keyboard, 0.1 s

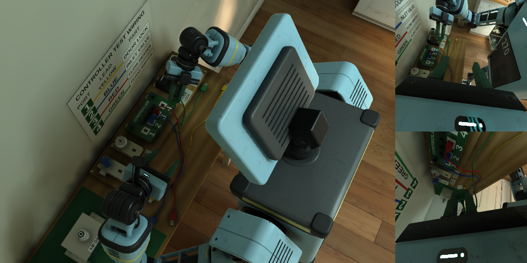R -70 1221 629, -31 77 -56, 92 38 1, 17. L -83 1056 357, 42 53 74, 87 0 -49, 56. Base. Camera 1421, 1 92 38, 100 -1 0

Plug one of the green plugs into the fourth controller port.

R> d7 r1 w19 k2 e6 l4 x17
